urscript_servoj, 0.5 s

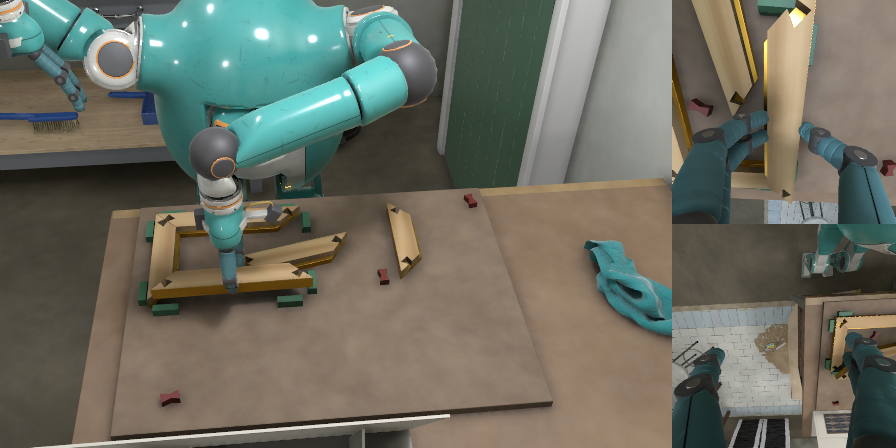R joints 56 134 2 115 -37 102 126, 291 -330 269, 0 0 -100, 0 100 0, 126, tips 0 -75 146, 12 74 147, -12 74 147. L joints 133 35 -93 82 -66 81 73, 496 -39 71, -1 0 -100, 100 1 0, 31, tips 0 24 146, 12 -24 147, -12 -24 147. Torso joints 405. Base. Camera 1339 38 950, -73 7 -68, 10 100 0
servoj([0.9861, 2.3397, 0.0339, 2.0140, -0.6502, 1.7854, 2.1991]) # right
rq_move(0) # right
set_thumb([0.000, -0.075, 0.146]) # right
set_index([0.012, 0.074, 0.147]) # right
set_middle([-0.012, 0.074, 0.147]) # right
servoj([2.3259, 0.6034, -1.6188, 1.4398, -1.1534, 1.4154, 1.2689]) # left
rq_move(192) # left
set_thumb([0.000, 0.024, 0.146]) # left
set_index([0.012, -0.024, 0.147]) # left
set_middle([-0.012, -0.024, 0.147]) # left
set_torso([0.405])
set_base([0.000, 0.000, 0.0000])

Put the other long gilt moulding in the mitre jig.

servoj([0.9877, 2.3387, 0.0326, 2.0142, -0.6502, 1.7855, 2.1994]) # right
servoj([2.3245, 0.5809, -1.6118, 1.4243, -1.1529, 1.4123, 1.2669]) # left
rq_move(222) # left
set_thumb([0.000, 0.011, 0.142]) # left
set_index([0.012, -0.013, 0.144]) # left
set_middle([-0.012, -0.013, 0.144]) # left
set_base([0.000, 0.000, 0.0001])
